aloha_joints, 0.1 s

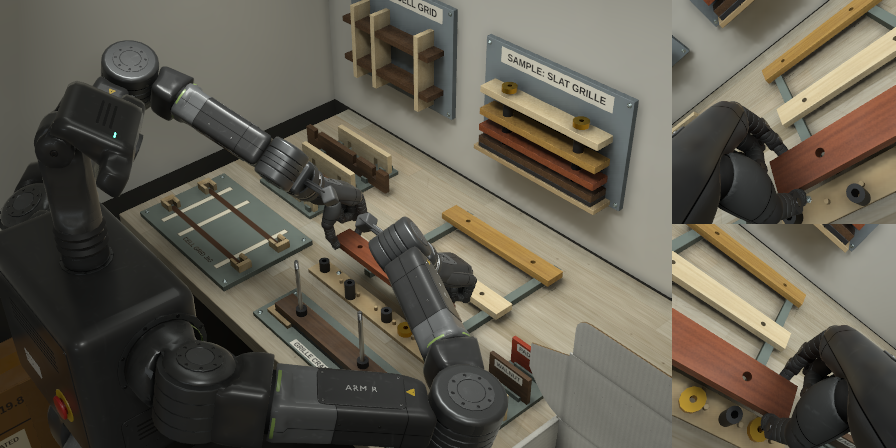R joints 77 39 -77 109 46 -80 69, 518 -117 950, 1 5 -100, 100 1 1, 21, tips 15 22 124, 15 71 125, 7 44 65, -10 41 57, -21 40 52. L joints 110 37 -120 110 58 -57 89, 516 130 950, 1 -5 -100, -100 -1 0, 21, tips 15 -22 124, 15 -72 125, 7 -44 65, -9 -41 58, -21 -40 52. Torso joints 299. Base. Camera -303 -999 2040, 46 65 -61, 79 -61 -6
[1.925, 0.646, -2.086, 1.916, 1.005, -0.999, 1.546, 0.22, 0.015, -0.022, 0.124, 0.015, -0.072, 0.125, 0.007, -0.044, 0.065, -0.009, -0.041, 0.058, -0.021, -0.040, 0.052, 1.342, 0.683, -1.345, 1.901, 0.806, -1.393, 1.212, 0.22, 0.015, 0.022, 0.124, 0.015, 0.071, 0.125, 0.007, 0.044, 0.065, -0.010, 0.041, 0.057, -0.021, 0.040, 0.052, 0.299, 0.000, 0.000, 0.000]

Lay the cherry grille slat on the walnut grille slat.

[2.008, 0.704, -2.054, 2.078, 1.054, -1.097, 1.581, 0.06, 0.016, -0.037, 0.121, 0.017, -0.058, 0.122, 0.007, -0.045, 0.063, -0.010, -0.042, 0.057, -0.021, -0.041, 0.051, 1.382, 0.726, -1.309, 2.063, 0.866, -1.513, 1.277, 0.06, 0.016, 0.036, 0.121, 0.016, 0.058, 0.123, 0.007, 0.043, 0.063, -0.010, 0.041, 0.057, -0.021, 0.040, 0.052, 0.298, 0.000, 0.000, 0.000]
